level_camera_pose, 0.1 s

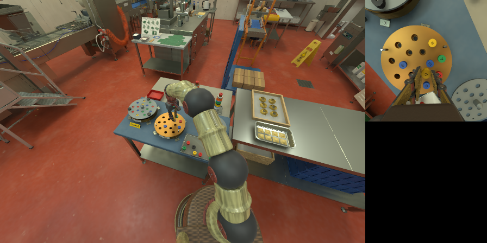R -73 781 652, 1 100 0, 75 -1 66, 26. Camera 1761, 0 79 61, 100 0 0
R482695413501600500575499566026

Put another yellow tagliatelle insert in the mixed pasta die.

R473696419501600501575499566017
